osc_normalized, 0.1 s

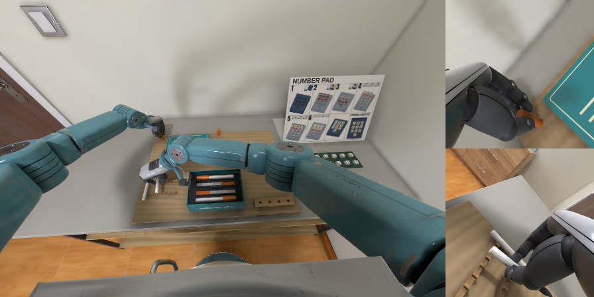R 409 224 862, 7 15 -99, -8 99 14, 0, tips 15 35 124, 16 56 125, 7 45 63. L 669 262 850, 0 0 -100, -99 17 0, 6, tips 15 -36 124, 24 -56 125, 6 -58 125. Base. Camera 132 -4 1392, 62 -4 -78, -6 -100 0

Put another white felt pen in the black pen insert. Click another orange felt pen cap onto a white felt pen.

[0.056, -0.074, 0.004, -0.016, -0.093, 0.075, 1.00, 0.000, 0.000, 0.000, 0.000, 0.000, 0.000, 0.000, 0.000, 0.000, 0.006, 0.000, 0.032, 0.000, 0.000, 0.000, 1.00, 0.000, 0.000, 0.000, 0.000, 0.000, 0.000, 0.003, 0.009, -0.007, 0.000, 0.000, 0.000]
